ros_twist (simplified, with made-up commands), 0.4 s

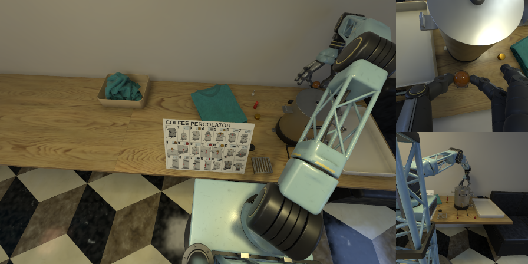R 771 -377 240, -41 10 -91, 16 99 3, 33, tips 0 -31 175, 30 94 176, 0 26 177, -30 94 176. Base. Camera 7 208 925, 50 4 -86, 8 -100 0

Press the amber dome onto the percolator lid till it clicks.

twist: {linear: {x: -0.135, y: 0.034, z: 0.169}, angular: {x: 0.02, y: -0.01, z: -0.69}}
gripper: {position: 0.019}
thumb: {thumb_x: 0.000, thumb_y: 0.003, thumb_z: -0.001}
index: {index_x: 0.000, index_y: 0.000, index_z: 0.000}
middle: {middle_x: 0.000, middle_y: -0.007, middle_z: -0.003}
ring: {ring_x: 0.000, ring_y: 0.000, ring_z: 0.000}
cmd_vel: {linear: {x: 0.000, y: 0.000}, angular: {z: 0.000}}
